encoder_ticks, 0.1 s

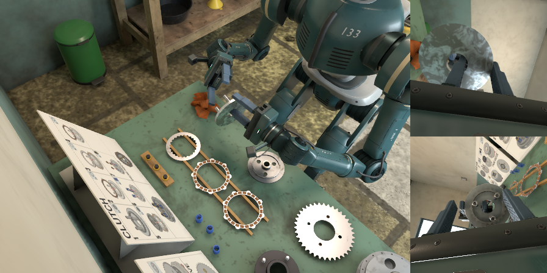R joints -8 17 3 134 -100 45 20, 417 -120 166, 65 75 10, 38 -20 -90, 82. L joints 20 14 -25 111 -82 53 24, 420 -49 176, 11 -99 12, -20 10 97, 42. Torso joints 312. Base. Camera 886 377 889, -38 -45 -81, -77 64 0
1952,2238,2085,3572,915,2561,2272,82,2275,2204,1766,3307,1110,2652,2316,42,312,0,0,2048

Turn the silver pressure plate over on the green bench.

1952,2239,2086,3571,916,2561,2269,82,2218,2173,1781,3341,1075,2560,2396,33,312,0,0,2048
